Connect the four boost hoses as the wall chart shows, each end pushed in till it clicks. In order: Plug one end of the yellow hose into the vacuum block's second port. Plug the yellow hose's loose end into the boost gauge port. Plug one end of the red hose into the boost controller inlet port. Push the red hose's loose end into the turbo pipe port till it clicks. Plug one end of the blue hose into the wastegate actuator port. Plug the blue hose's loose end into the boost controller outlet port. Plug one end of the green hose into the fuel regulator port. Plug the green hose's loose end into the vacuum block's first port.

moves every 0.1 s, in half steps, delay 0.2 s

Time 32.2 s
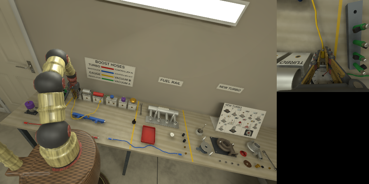C540 R374743486500600500400500506013e398598415

hold
hold
hold
hold
R501494499
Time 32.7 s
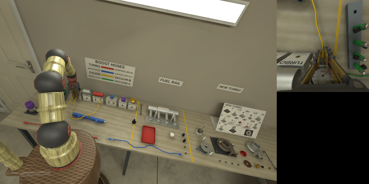C540 R374743486500600500400500506014e398598414

hold
hold
R501484493500500500504
R499462480500502500500
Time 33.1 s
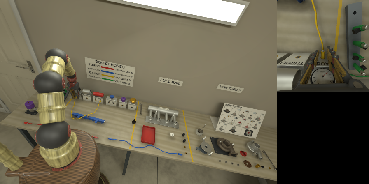C540 R374742485500600500400500506030e397598414

R497432465500512500500
R498406452500528500500
R513406439500542500500
R542428419500548500500
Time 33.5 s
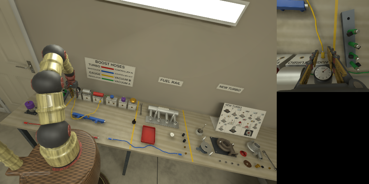C540 R373733480500600500401500512033e398591410

R566460406499550501500
R580482399497546500500
R584496398497542500500
R584498398497540500500
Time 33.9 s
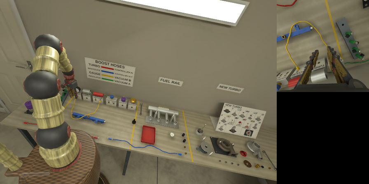C540 R383720463500600501411499546033e403573397

R582498396499540499500
R584498398499540499500
R585498396499540499500
R585498396499540499500
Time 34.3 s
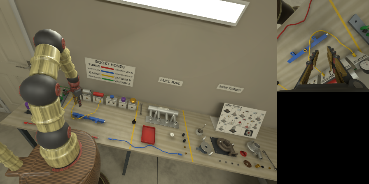C540 R400720441500600501429499571033e412563385

R585500396499540499500
R584500398499542499500
R585498399499542499500
R585498396499540499500
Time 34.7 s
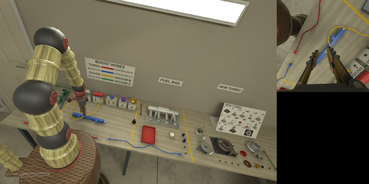C540 R419720418500600501454499589033e422557373

R584500398499540499500
R584506398499542499500
R570528415497542497500
R546562444497540497500
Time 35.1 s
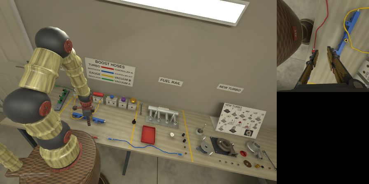C540 R436720396499600502484498599033e431553362

R524574471499532499500
R511560491499522499500
R504534498499512499500
R501512496
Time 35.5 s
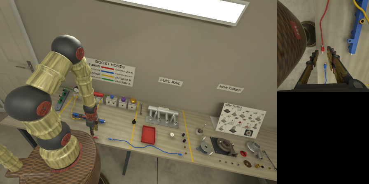C540 R445733386500600500511500599033e439559366

Re495506490
R500496497
hold
hold
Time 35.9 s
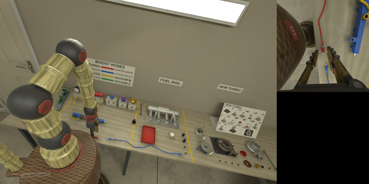C540 R445736386500600500514500599033e440564369

hold
hold
hold
hold
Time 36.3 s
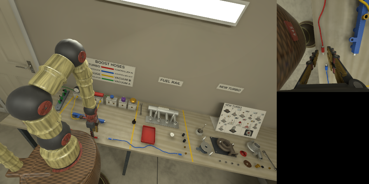C540 R445736386501600500514500599033e440564369

hold
hold
R499498499
hold
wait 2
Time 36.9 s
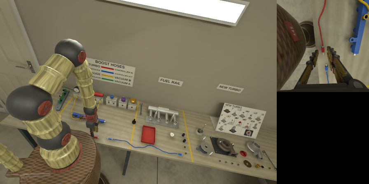C540 R445736386501600500514500599033e440564369

R500518497500500500490
R500538497
R501548496
R501546499
R498540496503498500500
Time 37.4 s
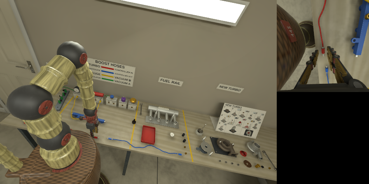C540 R445740386500600500514500599033e441568371

R498532496503498500473
R500518497
hold
hold
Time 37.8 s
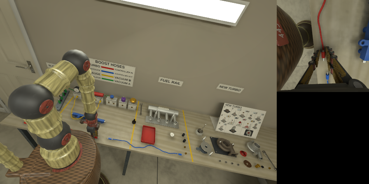C540 R445750386500600500513500599020e442577374

hold
hold
hold
hold
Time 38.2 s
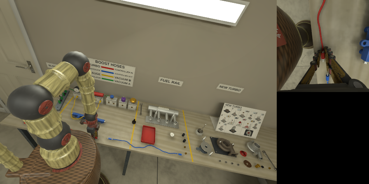C540 R445751386500600500513499599014e441578373

hold
hold
hold
hold
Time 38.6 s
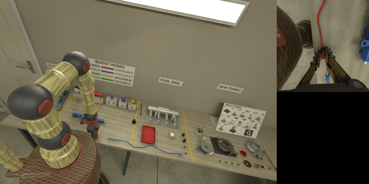C540 R445751386500600501513499599014e441578373

hold
R501470499500494500500
R501440499500486500500
R501420501500482500500
R500412503499478501500
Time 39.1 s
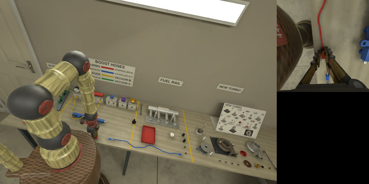C540 R445748386500600501511499599013e441576373

R502414510499476501500
R504434523499474501500
R506452535499474499500
R506460541499474499500
